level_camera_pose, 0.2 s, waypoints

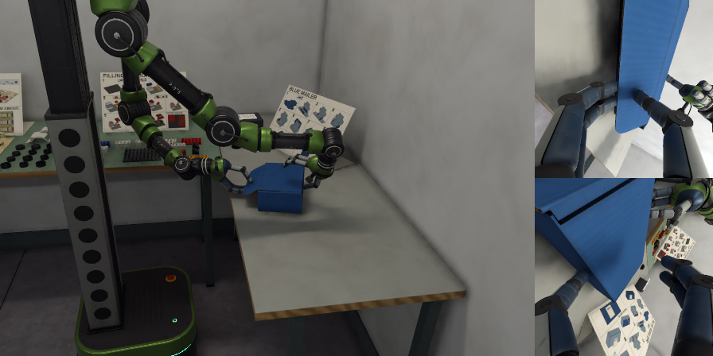R 132 696 1374, -60 56 57, -64 -77 8, 98, tips 0 -58 146, 12 57 147, -12 57 147. L -52 761 1408, 87 49 -10, 49 -87 -5, 19, tips 0 21 146, 12 -15 147, -12 -15 147. Base. Camera 1613, 2 46 89, 100 -4 0
R533674593440556557436423508098t500500500i500500500m500500500 L487690602587549490549413495019t500500500i500500500m500500500 B500500500

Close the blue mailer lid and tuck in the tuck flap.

R533674594440555557436423507098 L489692602586550490550413494006t500493498i500502499m500501500
